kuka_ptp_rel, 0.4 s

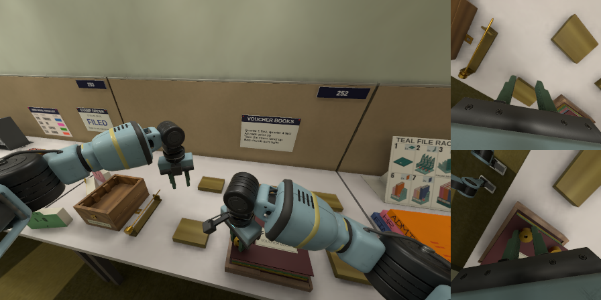R joints 95 7 -76 94 69 -102 -58, 447 33 868, 0 0 -100, 65 76 0, 24. L joints 114 42 -86 83 88 -92 -112, 581 273 929, 0 -1 -100, 45 -89 1, 40. Torso joints 406. Base. Head 12 31. Camera 201 19 1334, 84 18 -52, 21 -98 0

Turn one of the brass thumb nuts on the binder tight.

R: PTP_REL {A1 -4.82, A2 -1.36, A3 5.60, A4 0.01, A5 -5.24, A6 -4.75, A7 44.28}
R: GRIP(0.4)
